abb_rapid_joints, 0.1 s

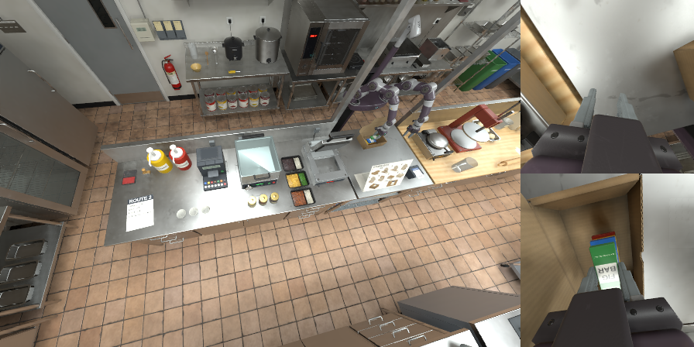R joints -26 29 42 76 -1 33 -65, 434 -4 109, 0 0 -100, 100 4 0, 39. L joints 15 39 15 93 0 25 -54, 502 311 142, 14 4 -99, -62 -77 -12, 40. Torso joints 860. Base. Camera 1307 -1551 1540, -41 14 -90, 20 98 6
T_ROB_R: MoveAbsJ [-26.3,28.9,42.0,76.1,-0.5,32.8,-65.3], vmax, fine, tool0;
T_ROB_R: g_MoveTo 39.3;
T_ROB_L: MoveAbsJ [15.2,39.0,14.6,93.5,-0.1,24.7,-54.2], vmax, fine, tool0;
T_ROB_L: g_MoveTo 40.4;
Set_torso [859.5];
Set_base [0.0,0.0,0.0];

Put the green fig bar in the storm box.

T_ROB_R: MoveAbsJ [-26.5,33.8,43.5,73.7,-0.1,28.3,-65.9], vmax, fine, tool0;
T_ROB_R: g_MoveTo 33.6;
T_ROB_L: MoveAbsJ [15.2,39.0,14.6,93.5,-0.1,24.6,-54.2], vmax, fine, tool0;
Set_base [-0.1,0.0,0.0];
